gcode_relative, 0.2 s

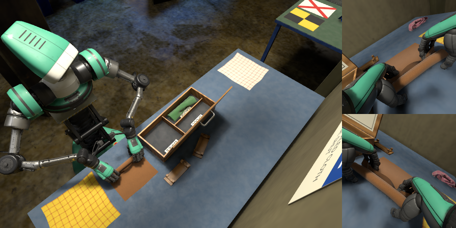R 523 -77 837, 3 23 -97, 98 17 7, 46, tips 15 16 125, 21 77 125, 4 77 125, -13 78 121, -27 80 109. L 524 57 837, 3 -23 -97, -98 18 -7, 46, tips 15 -17 124, 21 -77 125, 4 -77 125, -12 -78 121, -27 -80 109. Base. Camera 1047 -174 2069, -39 41 -82, 70 71 2

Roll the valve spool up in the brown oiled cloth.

T1 G91 G1 X0.7 Y0.0 Z-1.0 A0.0 B0.0 C0.0 S46.1
T2 G91 G1 X0.3 Y-0.2 Z-1.7 A0.0 B0.0 C0.0 S45.4
